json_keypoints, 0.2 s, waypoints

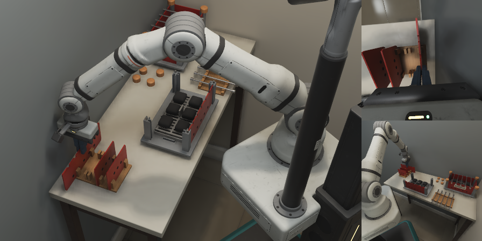R 453 505 86, 3 2 -100, 84 54 4, 3. Base. Camera -520 819 1271, 56 -39 -73, -57 -82 0
{"arm": {"points": [449.2, 502.6, 205.8, 443.2, 499.2, 85.5, 462.4, 511.7, 86.4]}, "base": [0.0, 0.0, 0.000]}

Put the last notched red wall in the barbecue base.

{"arm": {"points": [447.2, 500.1, 228.5, 442.9, 497.6, 108.2, 459.6, 508.5, 109.0]}, "base": [-0.2, 0.0, 0.000]}
